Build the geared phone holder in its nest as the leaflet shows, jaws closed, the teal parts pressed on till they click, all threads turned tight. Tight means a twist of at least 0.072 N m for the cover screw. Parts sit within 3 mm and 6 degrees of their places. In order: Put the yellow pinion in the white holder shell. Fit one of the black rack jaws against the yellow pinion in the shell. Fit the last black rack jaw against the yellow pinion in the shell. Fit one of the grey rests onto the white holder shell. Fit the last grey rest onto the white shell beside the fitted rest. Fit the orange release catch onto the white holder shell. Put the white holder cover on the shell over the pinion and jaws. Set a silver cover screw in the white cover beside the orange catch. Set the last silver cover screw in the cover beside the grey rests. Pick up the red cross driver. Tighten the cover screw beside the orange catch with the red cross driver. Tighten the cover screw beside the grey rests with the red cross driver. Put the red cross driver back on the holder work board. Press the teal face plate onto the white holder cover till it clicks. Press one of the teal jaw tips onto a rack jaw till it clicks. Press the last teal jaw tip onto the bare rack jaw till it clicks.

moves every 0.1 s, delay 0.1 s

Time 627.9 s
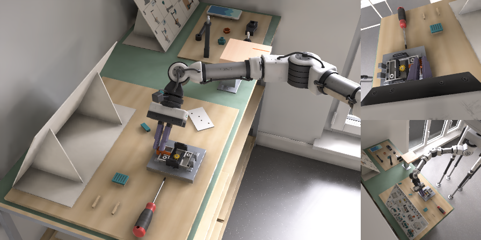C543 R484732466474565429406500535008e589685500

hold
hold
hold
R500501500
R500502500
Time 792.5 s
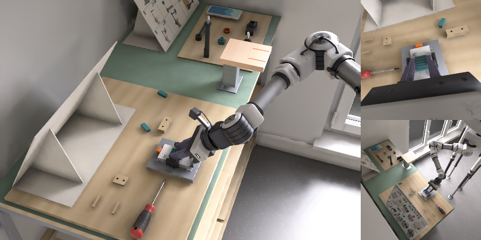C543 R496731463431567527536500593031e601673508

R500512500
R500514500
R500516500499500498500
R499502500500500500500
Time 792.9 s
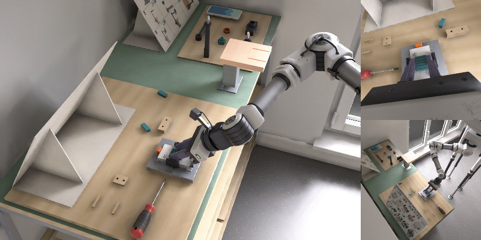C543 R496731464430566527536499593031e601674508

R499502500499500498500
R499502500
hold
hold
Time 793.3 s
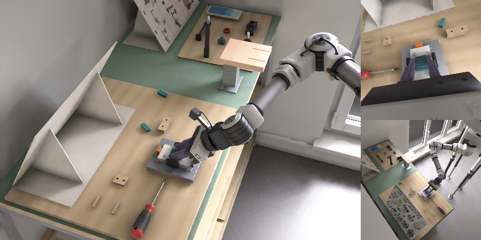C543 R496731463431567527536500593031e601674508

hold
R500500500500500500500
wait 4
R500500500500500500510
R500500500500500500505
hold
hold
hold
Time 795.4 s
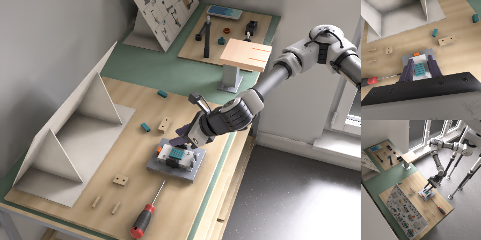C543 R496718473434568533544500590033e604667509

R496503558500508500500e518497505
R496512559500507500500e517504505
R496514559500507501500e515508504
R496513559501507501500e511505504
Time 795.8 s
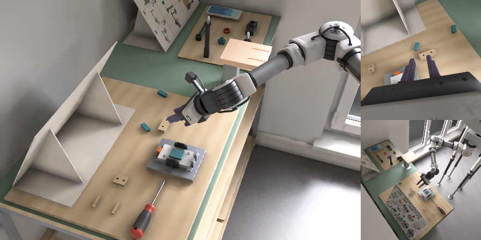C543 R494721496438568539554500584030e611667511

R496515558501507500500
R496514558500507500500
R496514557500507501500
R495514554500506501500
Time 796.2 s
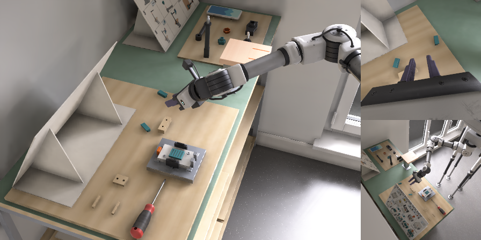C543 R493726517442568544561500580030e613669511

R494514549501506501500e493508498
R493513535500504500500
R493511521500503500500
R496507510
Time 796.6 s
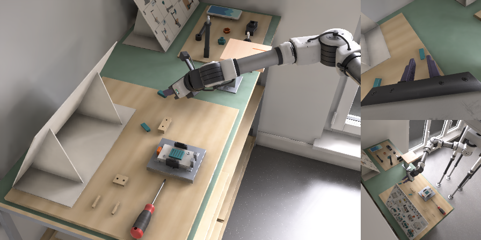C543 R490732534445568549566500575030e611672511

hold
hold
hold
hold
hold
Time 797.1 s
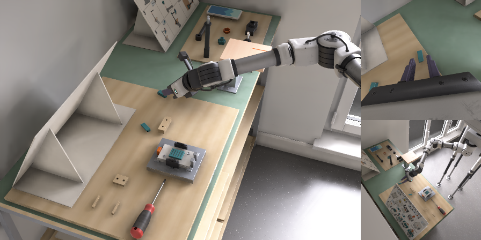C543 R490733536445567549567500575030e610674511

hold
R496504502
R492509505
R489514508
R488515509
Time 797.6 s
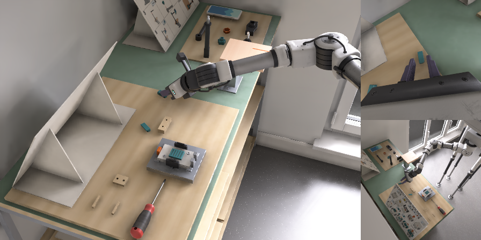C543 R487736537445568549567500575030e607676510

R489513508
R492510506
R496505504
hold
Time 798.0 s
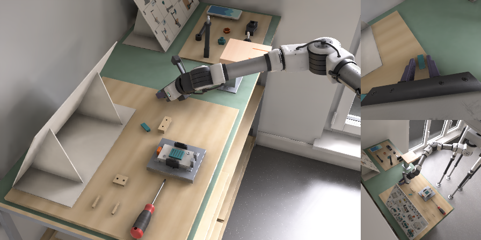C543 R484739540445567549567500575030e603678508

hold
hold
R501502500
R501501500500500500470
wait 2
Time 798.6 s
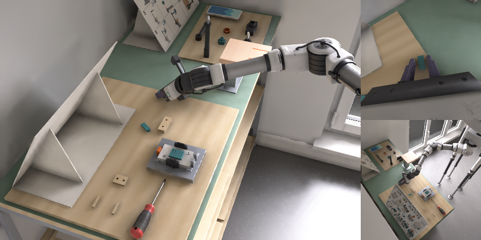C543 R484739540445567550566500575030e604678508

hold
hold
hold
hold
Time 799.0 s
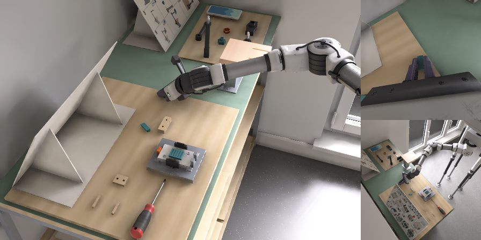C543 R484739540445567550566500575014e604678508

hold
R500496500
R500492497
R502489483500498500500
R504490466500496500500
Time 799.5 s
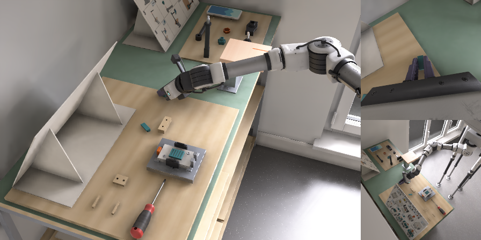C543 R484738539445567549566500575014e604677508

R505491451500494500500e507494503
R506491443500493500500e507491503
R507491439500492500500
R507490439500493500500
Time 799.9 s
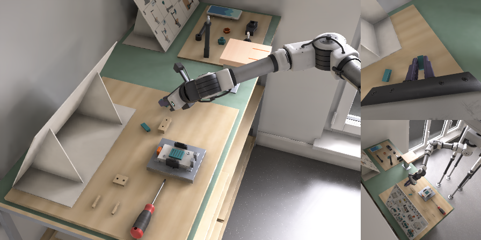C543 R487733516440567544559500581014e608674510

R507490439500493500500
R507490438500493500500e495496499
R507490438500492499500e491493498
R507490438500492499500e488494497
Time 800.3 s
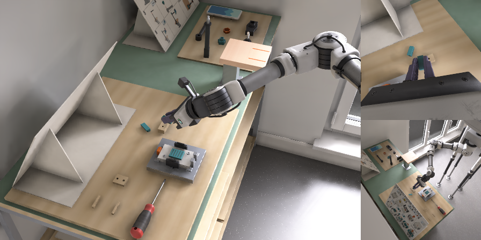C543 R489729492436566538550500586014e606673510

R507491439500493500500e486498496
R507491440500493500500e481499493
R506493442500493500500e480498493
R506495446500493500500
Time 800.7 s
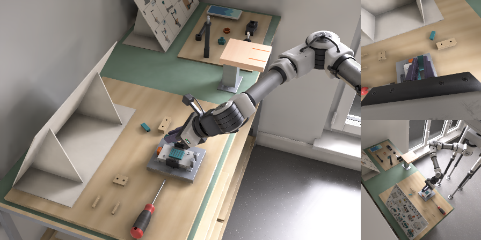C543 R492725468432567531541499591014e599672507

R504502461500495500500
R502507477500496500500
R501507490
hold
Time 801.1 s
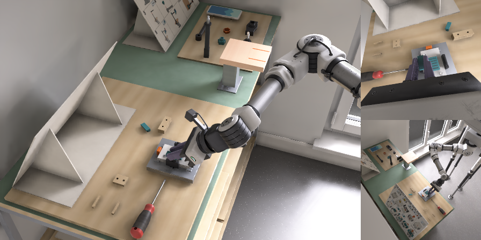C543 R493726457431566528536499593014e595674505

hold
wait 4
R500501500
R500503500
R500504500
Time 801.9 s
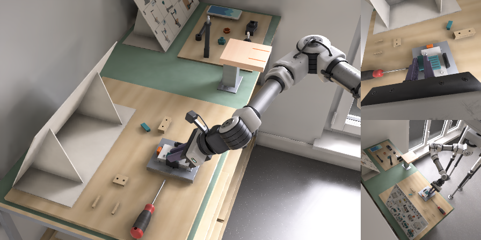C543 R493727456430566527536499593014e595674505

R500505500500500499500
R500506500
R500507500
R500509500
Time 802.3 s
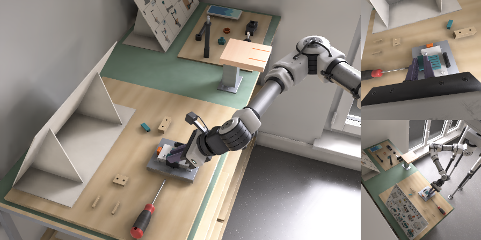C543 R493728456430566527536499593014e594675505

R500510500
R500511500
R500511500
R500512501
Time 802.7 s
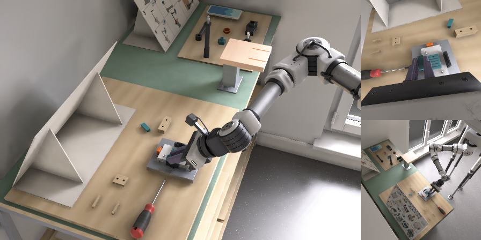C543 R493729456430566528536499593014e595676505

R500515501
R500517501
R499502500500500499500
hold
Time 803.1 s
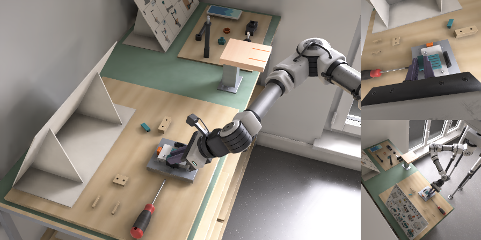C543 R493729456429565528536500593014e595677505

hold
hold
hold
hold
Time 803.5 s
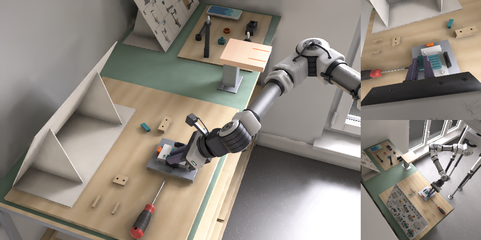C543 R493729456430566528536499593014e595676505

R500501500500500500500
hold
hold
hold
R500500500
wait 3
R500500500500500500510
R500500500500500500508
hold
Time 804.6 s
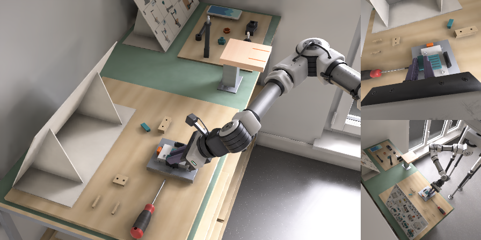C543 R493729456430566528536499593019e595676505

hold
hold
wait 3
R500494500499500499500
R500488502499501498500
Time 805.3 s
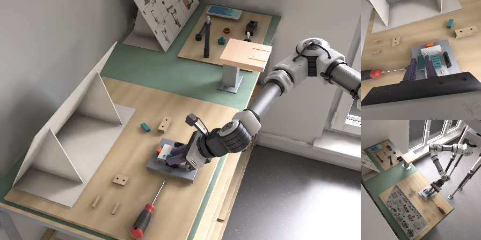C543 R493729456430566528536499593022e595676505

R496485511500506499500
R491488521500511499508
R485495534499516500500
R481502543499519500500
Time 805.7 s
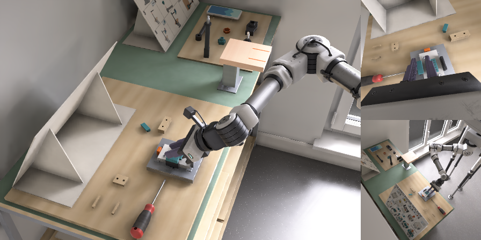C543 R491724462434567534545499589024e593674504

R479509549500520500500
R477513550500520499500e484505491
R478516549500520499500e483506490
R479516545500518500500e483508489
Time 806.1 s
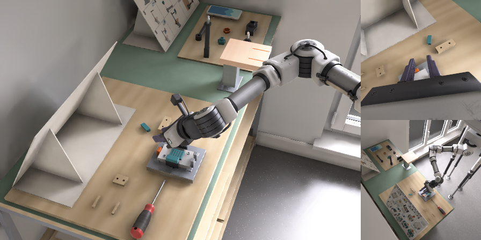C543 R482727481446568550568500574030e587676501

R484514534500513500500e487508491
R489511523500508500500
R494507511500504500500
hold
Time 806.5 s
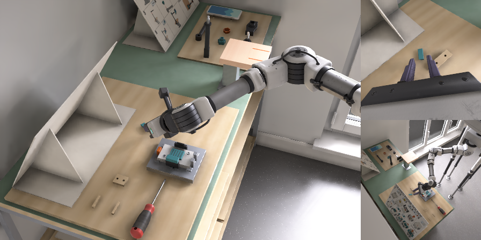C543 R477733493456568558579499561030e583679498

hold
hold
hold
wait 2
R497503503500501501500
